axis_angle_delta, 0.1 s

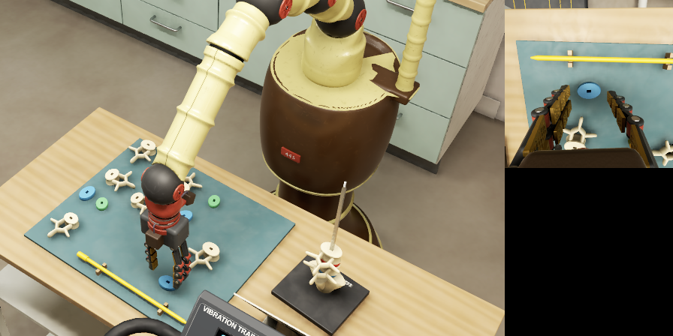R 748 15 70, 0 -1 -100, 7 -100 0, 60. Base. Camera 1500 678 1417, -60 -37 -72, -57 82 5

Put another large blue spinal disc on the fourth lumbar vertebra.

position: -0.2 -0.1 -2.0; rotation: 0.14 0.98 -0.14 0.1
base: 0.0 0.0 0.0
